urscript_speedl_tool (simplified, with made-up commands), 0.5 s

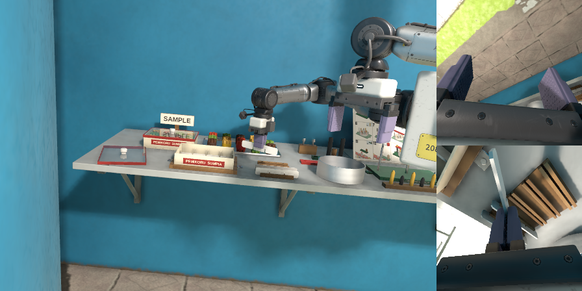R 181 309 1294, 1 100 0, 62 0 79, 2. L 287 120 689, 0 100 0, -64 0 76, 94. Base. Camera 407, 2 24 97, 100 -8 0

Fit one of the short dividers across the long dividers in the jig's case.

right: speedl(in_tool([0.090, -0.062, -0.001, 0.01, 0.02, 0.68]), a=5)
right: rq_move(255)
left: speedl(in_tool([0.000, 0.000, 0.000, 0.00, 0.00, 0.00]), a=5)
left: rq_move(0)
set_base([0.000, 0.000, 0.000])
